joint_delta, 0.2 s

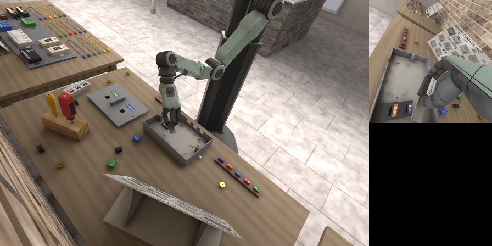R joints 54 35 82 35 -100 -59, 534 -425 133, 0 -1 -100, 96 28 0, 60, tips 20 16 149, 31 95 150, 8 95 150, -14 52 67. Torso joints 681. Base. Camera 1249 -484 835, -69 13 -71, 1 99 17

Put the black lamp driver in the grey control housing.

R481532441519482434485t503535493i499483497m499483496r500500500 B500500500
